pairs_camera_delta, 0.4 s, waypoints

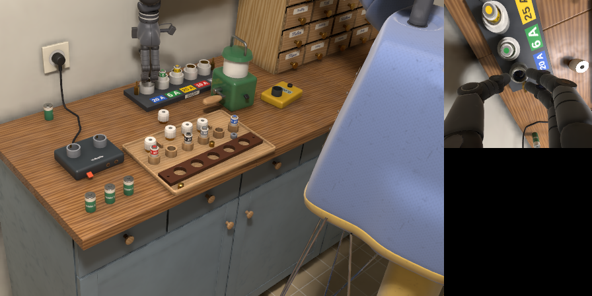R -237 -238 1826, -10 82 57, 28 57 -77, 28, tips 0 -26 177, 15 24 179, -15 25 178. Camera 1817, 9 -82 -57

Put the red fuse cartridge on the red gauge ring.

position x=+5 y=-7 z=-25 rotation rx=+0.0 ry=-0.8 rz=-0.5 grip=+1 thumb thumb_x=+0 thumb_y=+0 thumb_z=+0 index index_x=+0 index_y=+0 index_z=+0 middle middle_x=+0 middle_y=+0 middle_z=+0
